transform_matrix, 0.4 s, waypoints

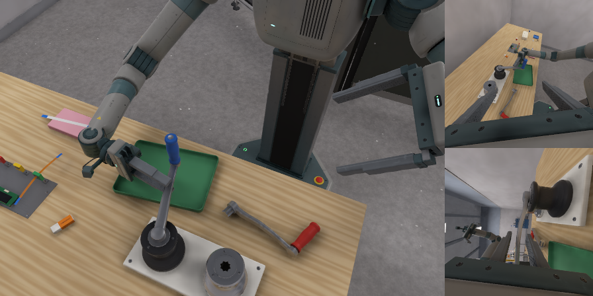R 595 -137 139, 7 100 -3, -6 -2 -100, 40. L 494 211 444, 12 -74 -66, -88 -39 28, 128. Camera 935 207 905, -53 -29 -80, -47 88 0
right matrix: 0.995 -0.064 0.074 0.595 -0.075 -0.022 0.997 -0.137 -0.062 -0.998 -0.027 0.139; gripper: 0.040
left matrix: 0.467 -0.875 0.124 0.494 -0.541 -0.394 -0.743 0.211 0.699 0.280 -0.658 0.444; gripper: 0.128

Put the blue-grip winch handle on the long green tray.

right matrix: 0.995 -0.064 0.075 0.594 -0.077 -0.022 0.997 -0.133 -0.062 -0.998 -0.026 0.139; gripper: 0.000
left matrix: 0.467 -0.875 0.125 0.494 -0.541 -0.395 -0.743 0.211 0.699 0.279 -0.658 0.444
